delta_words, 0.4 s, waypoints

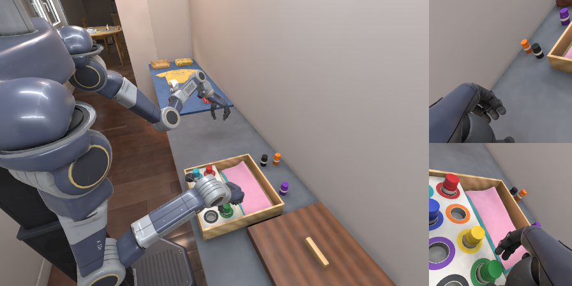R 41 641 435, 0 100 0, 60 0 80, 44, tips 15 18 124, 23 77 125, 6 76 125, -10 40 66, -22 39 59. L 23 573 936, 0 100 0, -100 0 6, 36, tips 15 -22 124, 21 -72 125, 4 -72 125, -13 -72 122, -27 -74 109. Base. Camera 750, 0 63 78, 100 1 0

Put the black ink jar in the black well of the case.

R right 10 up 29 away 14 ccw 1 close 1t500500500i500500500m500499500r500500499l500500500 L right 0 open 1t500500500i500500500m500500500r500500500l500500500 B500500500
